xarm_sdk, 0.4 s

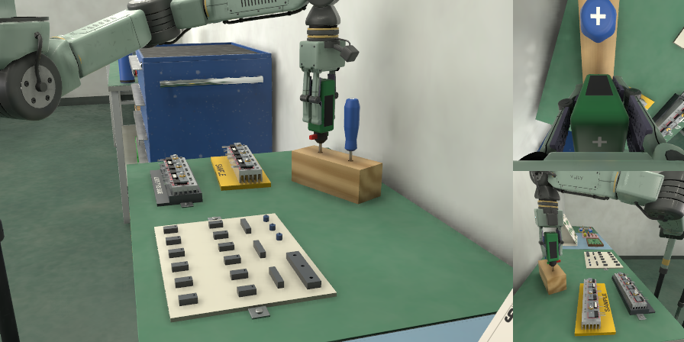R 792 101 917, 0 0 -100, -89 -46 0, 42. Base. Camera 426 -915 1130, 21 93 -30, 98 -22 -1
arm.set_servo_cartesian([791.6, 101.1, 916.6, -180.0, -0.2, -62.8])
arm.set_gripper_position(296)
base.move(0.0, 0.0, 0.0)

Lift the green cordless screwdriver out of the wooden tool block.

arm.set_servo_cartesian([791.4, 101.0, 922.1, -180.1, -0.2, -62.9])
arm.set_gripper_position(237)
